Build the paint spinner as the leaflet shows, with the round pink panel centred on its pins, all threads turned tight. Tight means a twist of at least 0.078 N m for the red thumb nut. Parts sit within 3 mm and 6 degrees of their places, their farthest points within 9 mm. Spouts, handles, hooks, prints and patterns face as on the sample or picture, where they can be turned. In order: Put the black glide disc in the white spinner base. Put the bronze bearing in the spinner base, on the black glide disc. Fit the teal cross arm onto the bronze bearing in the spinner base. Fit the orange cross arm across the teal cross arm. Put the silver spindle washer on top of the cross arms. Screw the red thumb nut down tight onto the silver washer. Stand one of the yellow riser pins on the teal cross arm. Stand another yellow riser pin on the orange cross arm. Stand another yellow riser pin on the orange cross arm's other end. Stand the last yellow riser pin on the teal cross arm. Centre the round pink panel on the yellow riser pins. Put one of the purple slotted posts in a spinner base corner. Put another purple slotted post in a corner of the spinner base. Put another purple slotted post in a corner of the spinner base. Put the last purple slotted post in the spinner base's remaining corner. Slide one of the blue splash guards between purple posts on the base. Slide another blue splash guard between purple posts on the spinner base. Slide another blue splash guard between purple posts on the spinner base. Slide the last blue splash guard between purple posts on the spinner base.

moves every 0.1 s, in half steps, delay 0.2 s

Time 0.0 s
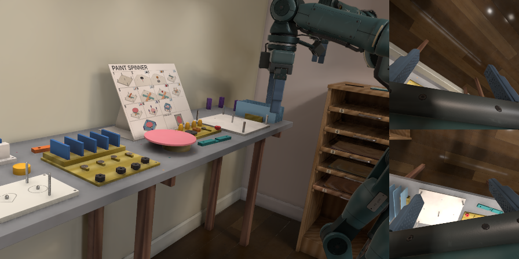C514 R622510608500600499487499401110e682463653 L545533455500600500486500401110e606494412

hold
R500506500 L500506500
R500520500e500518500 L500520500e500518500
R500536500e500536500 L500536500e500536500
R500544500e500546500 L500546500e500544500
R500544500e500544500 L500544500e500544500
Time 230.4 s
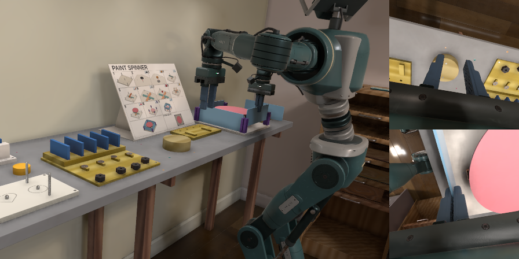C514 R578575643500600501418500557002e629523697 L512553534500600500442500419034e542502465

R500520500
R500510500
hold
hold
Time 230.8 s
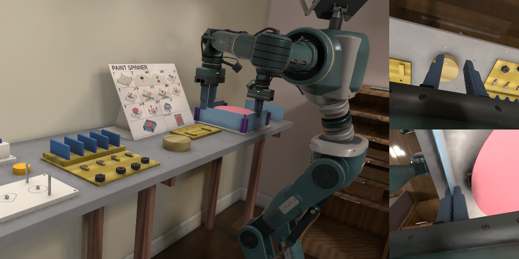C514 R578579643499600500418499557002e630525697 L512553534500600501442500419034e542502465

R500504500500500498522
R500500500
hold
R500494500
R502480500
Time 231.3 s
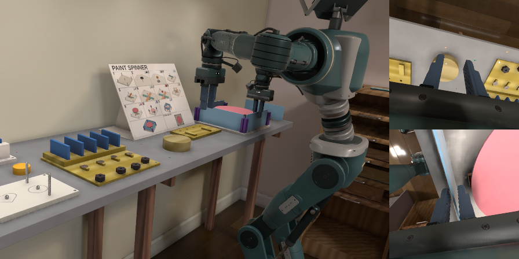C514 R578579643500600500418500557023e629525697 L512553534500600500442500419034e542502465

R502464504500502500500
R508456519500514500500
R516458536500524500500
R524472550500532500500e556472516
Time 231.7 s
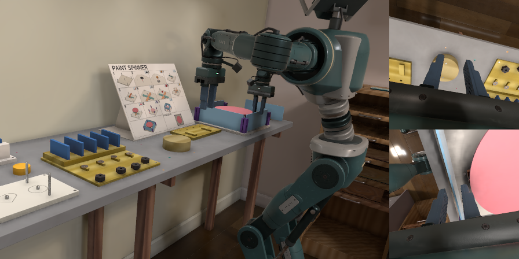C514 R579572644500600500421500561024e631522698 L512553534500600501442500419034e542502465

R526486555500536500500
R527494557500536500500
R527496557500536500500
R527496557500536500500
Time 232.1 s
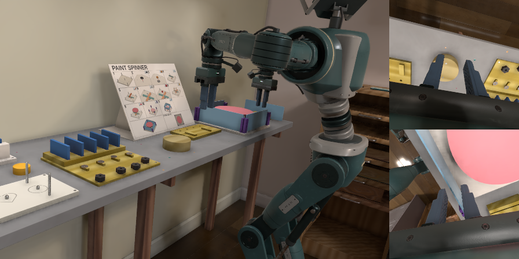C514 R584568656500600500439500579024e644517701 L512553534500600500442500419034e542501465

R527498557500536500500
R527498557500538500500
R527498557500538500500
R527500557500536500500
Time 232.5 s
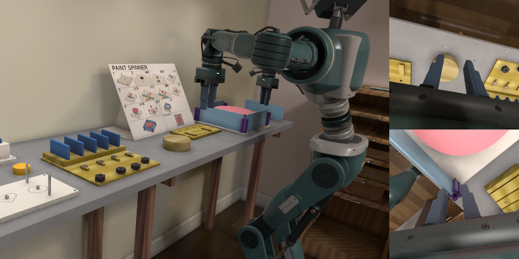C514 R590567669499600499463500593024e658514701 L512553534500600500442500419034e542501465

R527500559502536498500
R527500559502536498500
R527500557500536500500
R526502555500536502500
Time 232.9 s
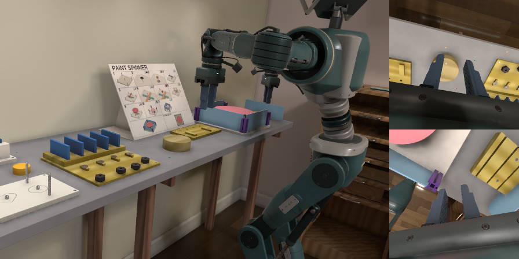C514 R596567682500600500490500600024e669512699 L512553534500600501442500419034e542501465

R527502557500536500500
R527502557500536500500
R527502557500536500500
R529500557500536500500
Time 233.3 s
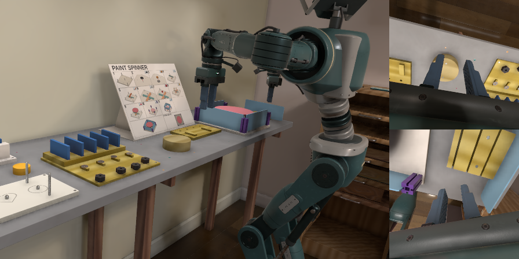C514 R601568694499600500518501598024e677509697 L512553534500600501442500419034e542501465

R527500557502536500500
R525502558502536500500
R524504556500534500500
R521502544500528500500
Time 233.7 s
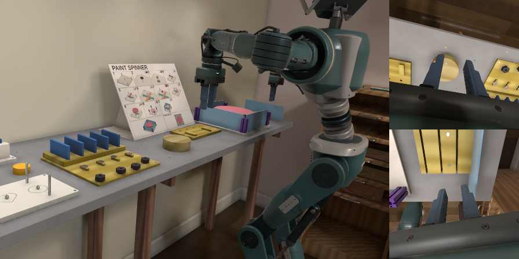C514 R607568707499600500545500589024e682507695 L512553534500600501442500419034e542501465

R515500528500518500500
R508500513500508500500
hold
hold
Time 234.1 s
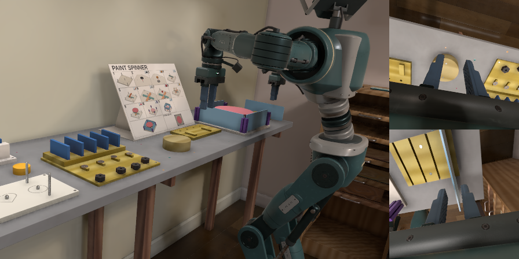C514 R611568714499600500558501582024e683507694 L512553534500600500442500419034e542501465

hold
hold
R498500500
hold
R498500500
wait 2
